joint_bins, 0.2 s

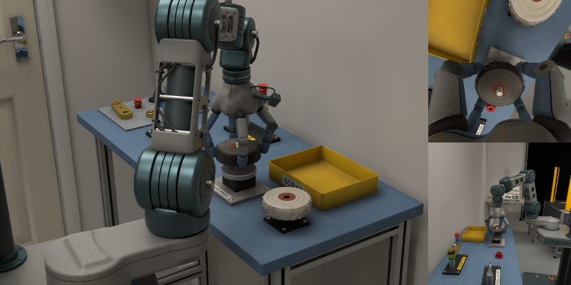R joints -1 -46 15 101 0 64 -115, 479 284 101, 0 0 -100, -96 30 0, 93, tips 0 -56 157, 56 0 157, 0 56 157, -56 0 157. Torso joints 557. Base. Camera -142 -1010 746, 37 84 -40, 91 -41 -3

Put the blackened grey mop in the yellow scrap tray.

127 130 124 121 128 139 128 123 128 128 128 128 128 128 128 128 128 128 128 128 128 128 128 128
